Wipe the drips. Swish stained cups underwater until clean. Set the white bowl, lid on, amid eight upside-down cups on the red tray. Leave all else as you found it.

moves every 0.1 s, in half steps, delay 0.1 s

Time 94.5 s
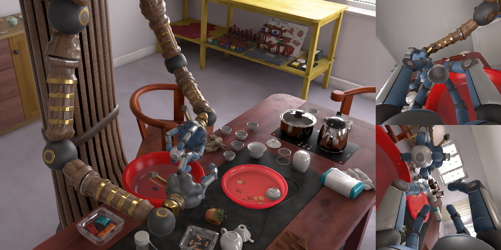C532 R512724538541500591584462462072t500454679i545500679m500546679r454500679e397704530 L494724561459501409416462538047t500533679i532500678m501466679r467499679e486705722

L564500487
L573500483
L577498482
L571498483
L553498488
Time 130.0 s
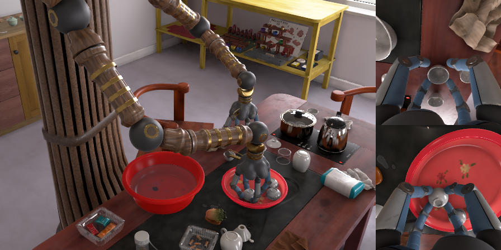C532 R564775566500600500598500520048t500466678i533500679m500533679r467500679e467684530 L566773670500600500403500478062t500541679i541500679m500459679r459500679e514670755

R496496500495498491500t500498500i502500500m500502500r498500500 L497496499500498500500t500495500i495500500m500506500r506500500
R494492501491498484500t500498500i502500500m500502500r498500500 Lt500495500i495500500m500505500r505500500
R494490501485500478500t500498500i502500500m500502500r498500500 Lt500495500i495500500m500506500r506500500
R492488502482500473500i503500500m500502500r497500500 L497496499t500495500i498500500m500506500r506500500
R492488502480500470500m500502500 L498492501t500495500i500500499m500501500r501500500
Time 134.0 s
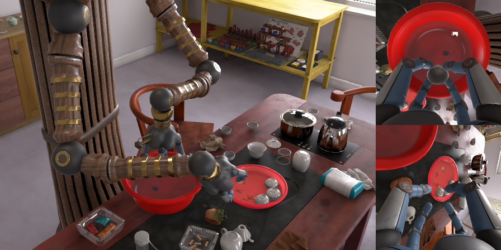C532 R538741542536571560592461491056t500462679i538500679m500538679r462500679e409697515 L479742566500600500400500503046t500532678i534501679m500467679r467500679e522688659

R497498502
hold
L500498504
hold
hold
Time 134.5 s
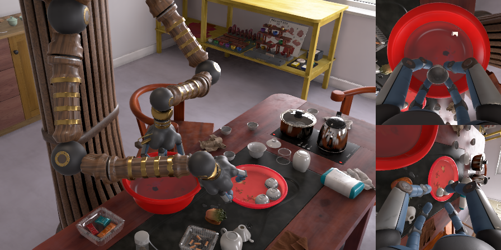C532 R538741542536571560592461491056t500462679i538500679m500538679r462500679e409697515 L479742566500600500400500503046t500532678i534501679m500467679r467500679e522688659

hold
R493496499504500500500 L504512502t500497499i492497497
R486492496511500499500 L507528501
R474488492520500498500 L512548500
R466484485526500497500 L515562498e494506510
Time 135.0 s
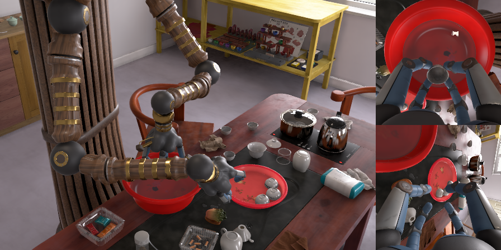C532 R536740541537567564591461489056t500462679i538500679m500538679r462500679e408697516 L481747565500600500400500503046t500532679i534500679m500467679r467500679e522689660

R461480481529500495500 L515568498e496506509
R460478482528500493500 L518568499e493508508
R459480484528500493500 L516564504e491510512
R459480484530500492500 L513554511t500496498i491500497m500509497r508500497e492510514
R459480484530498492500 L499534526e493510525
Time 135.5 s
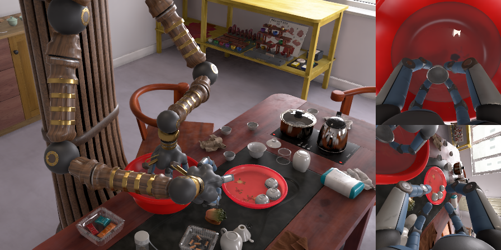C532 R525734536541546579589460477056t500462679i538500679m500538679r462500679e401701522 L485765565500600500400500503046t500532679i534500679m500467679r467500679e519691663

R460480482530498492500 L482516538
R461480483530498492500 L466504533
R459480484529498490500 L455502519
R458480483527496491500e496500498 L452500493
R461482483527496491500e499498494 L458500471
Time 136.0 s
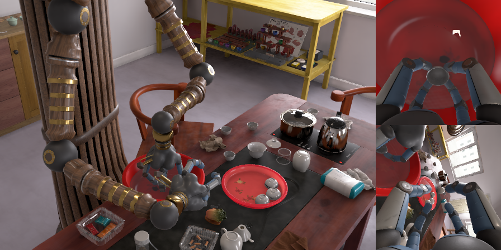C532 R514728531543518588586461467056t500462679i538500679m500538679r462500679e398703527 L478769571500600499400500503046t500532678i534501679m500467679r467501679e516695669

R466484485525496491500 L482498457
R473486490518498492500 L506498453
R485490497511498496500 L529498465e512482468
L546498483
L549498509
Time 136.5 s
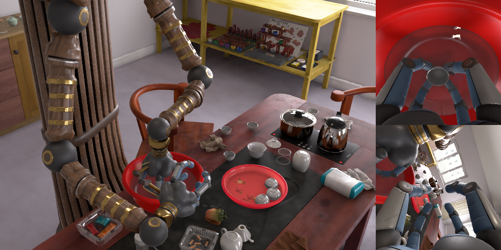C532 R507724528541500591584462462056t500462679i538500679m500538679r462500679e398704528 L478769560501600500400501503046t500532678i534501679m500467679r467501679e514694658

R498498504 L540498530
L519498545
L496500550e507506540
L473500541
L458500526
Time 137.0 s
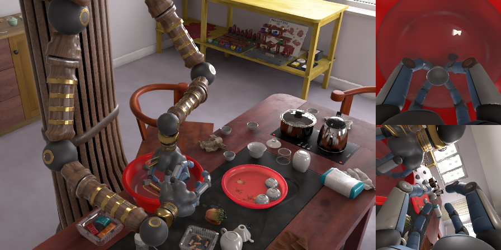C532 R507724528541500591584462462056t500462679i538500679m500538679r462500679e398704528 L484769569500600499400500503046t500532678i534501679m500467679r467501679e517694668

L451500503
L456500479
L474498459e489496449
L497498454e498488448
L523498459e507484464
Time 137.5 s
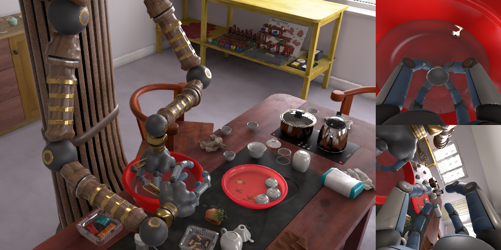C532 R507724528541500591584462462056t500462679i538500679m500538679r462500679e398704527 L474769565501600500400501503046t500532678i534501679m500467679r467501679e513696663

L539498475
L548498500
L545498523
L526498542
L504500551e507506544
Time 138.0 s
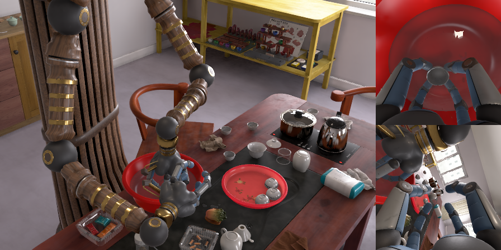C532 R507724528541500591584462462056t500462679i538500679m500538679r462500679e398703528 L485768563500600500400500503046t500532678i534501679m500467679r467501679e516693661

L480500546
L463500532
L450500510
L453500486
L469500465e488498451
